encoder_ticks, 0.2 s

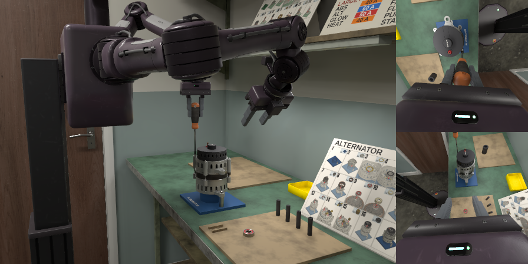R joints 93 81 -83 105 -77 43 33, 431 -271 366, 0 71 -71, 100 0 0, 50. L joints 139 27 -127 118 -60 32 -105, 416 112 344, 0 1 -100, -98 18 0, 33. Torso joints 888. Base. Camera -87 -1055 494, 40 90 -17, 91 -40 0
3108,2975,1106,3242,1170,2540,2418,50,3632,2355,598,3393,1368,2415,854,33,888,0,0,2048

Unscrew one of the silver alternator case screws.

3110,2973,1107,3240,1168,2541,2419,50,3591,2378,641,3388,1321,2392,1136,23,887,0,0,2048
